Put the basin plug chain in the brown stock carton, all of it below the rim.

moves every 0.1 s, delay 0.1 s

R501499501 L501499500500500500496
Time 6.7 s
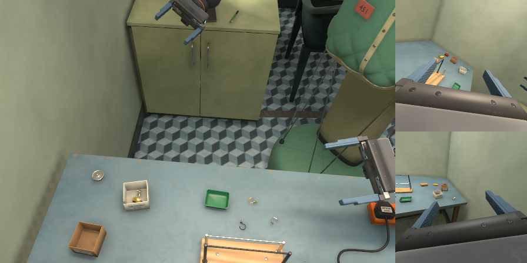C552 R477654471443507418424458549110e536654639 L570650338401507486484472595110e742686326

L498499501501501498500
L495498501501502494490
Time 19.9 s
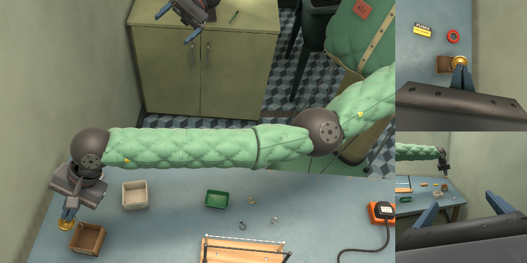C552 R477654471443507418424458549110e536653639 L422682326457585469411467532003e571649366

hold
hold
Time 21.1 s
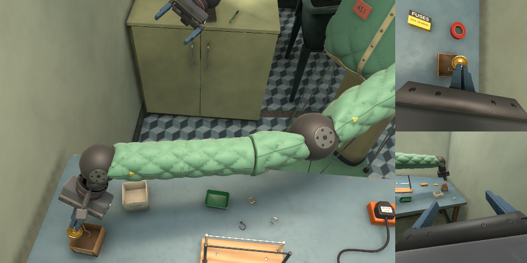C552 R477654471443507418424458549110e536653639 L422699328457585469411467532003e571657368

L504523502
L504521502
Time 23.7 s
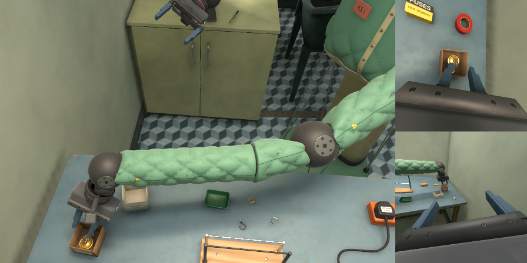C552 R477654471443507418424458549110e536653639 L425704329457585468411467532035e576662364

L521467507
L521466508500500500509
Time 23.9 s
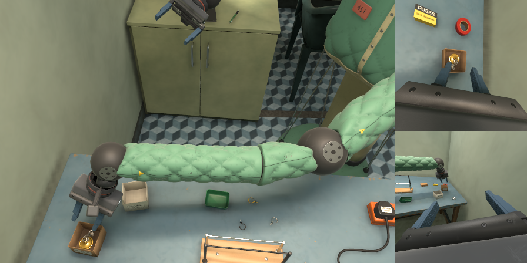C552 R477654471443507418424458549110e536653639 L429697331457585469411467532048e580663359

L520470507
L516475506501500500503
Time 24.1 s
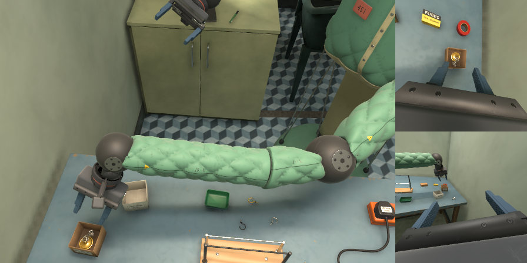C552 R477654471443507418424458549110e536653639 L432692332457585469411467532057e582664356

L511483504
L507489503
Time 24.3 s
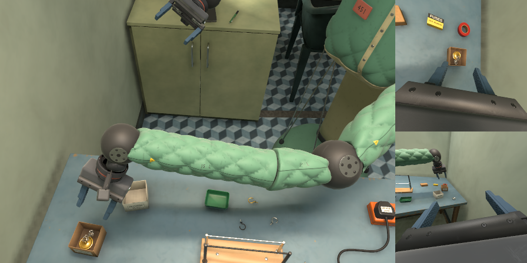C552 R477654471443507418424458549110e536653639 L436686334457585469411466532060e584664353

L504495500
hold
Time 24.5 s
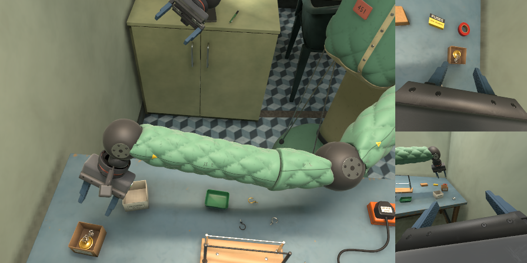C552 R477654471443507418424458549110e536653639 L436684334457585469411466532060e585664352

hold
L502498500
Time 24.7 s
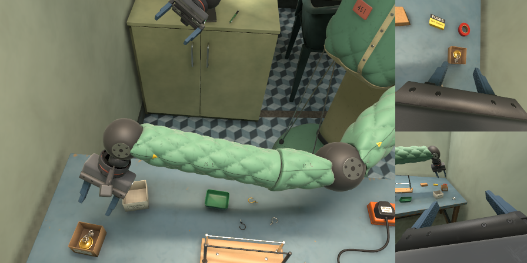C552 R477654471443507418424458549110e536653639 L437684334457585469411466532060e585664352

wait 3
L502498501
hold
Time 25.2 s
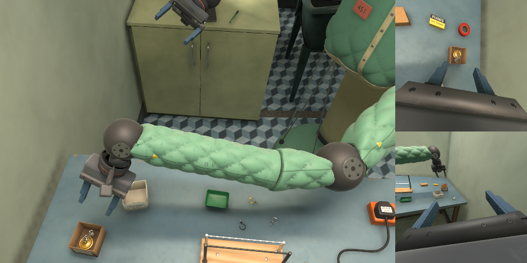C552 R477654471443507418424458549110e536653639 L437684334457585469411466532060e585664352

hold
hold
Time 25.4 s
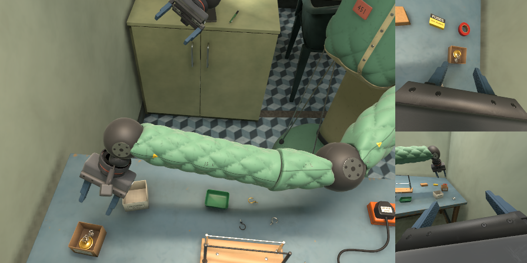C552 R477654471443507418424458549110e536653639 L437684334457585469411466532060e585664352

hold
hold
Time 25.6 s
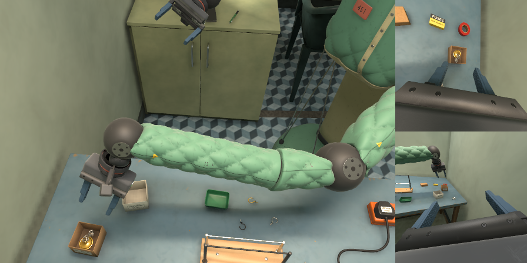C552 R477654471443507418424458549110e536653639 L437684334457585469411466532060e585664352

hold
hold
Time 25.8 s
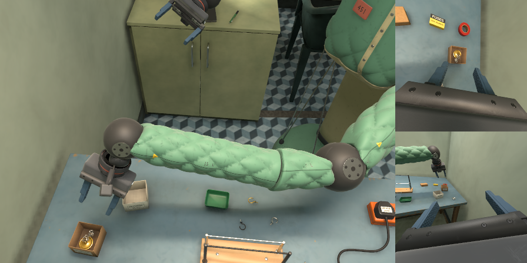C552 R477654471443507418424458549110e536653639 L437684334457585469411466532060e585664352

hold
hold
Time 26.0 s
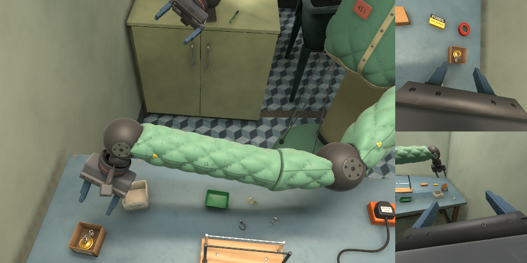C552 R477654471443507418424458549110e536653639 L437684334457585469411466532060e585664352

done
